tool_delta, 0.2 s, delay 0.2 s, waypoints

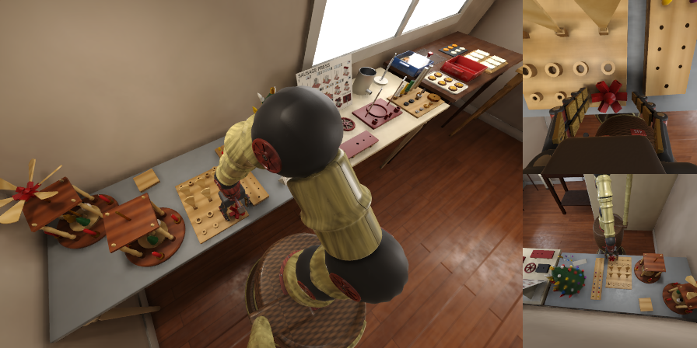R -106 801 329, 1 100 0, 84 -1 54, 90. Base. Camera 1590, 0 84 54, 100 0 0

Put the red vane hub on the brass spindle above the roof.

R500500503502501500500 B500500500
